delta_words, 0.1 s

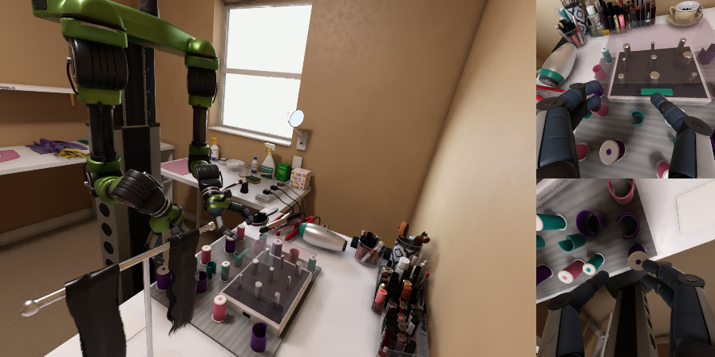R -235 469 605, 5 100 5, -74 7 -67, 46, tips 0 -32 146, 12 31 147, -12 31 147. L -37 435 729, 80 55 -22, -42 26 -87, 70, tips 0 44 146, 12 -43 147, -12 -43 147. Base. Camera 593, 4 32 95, 99 -12 0

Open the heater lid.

R left 13 down 20 near 13 tipnear 2 cw 1 tipleft 3 open 1t500500501i500500500m500500500 L left 12 down 17 near 1 tipnear 3 ccw 3 tipleft 2 open 1t500500500i500500500m500500500 B500500500
